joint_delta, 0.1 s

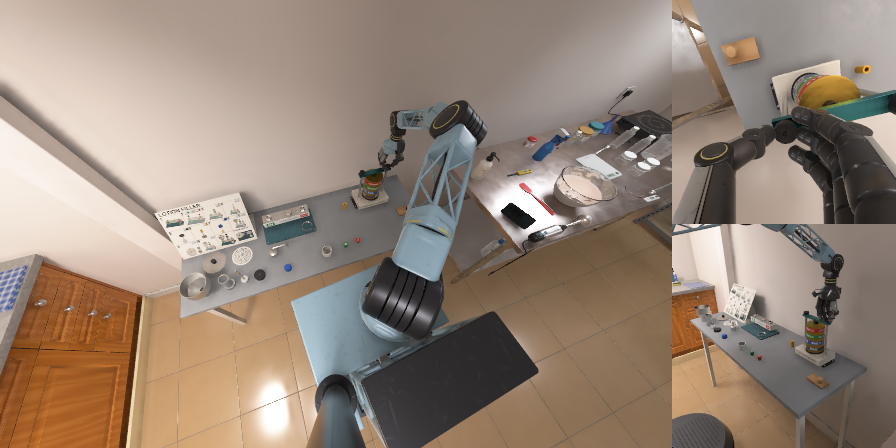R joints 51 76 36 61 -44 56 -81, 775 -480 285, 0 0 -100, 37 93 0, 26, tips 0 -23 175, 30 17 176, 0 26 179, -30 18 176. Torso joints 845. Camera 3 176 1202, 48 -20 -85, -39 -92 0

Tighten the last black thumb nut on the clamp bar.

R486487464506540484710485t500508497i500500500m500490498r500500500
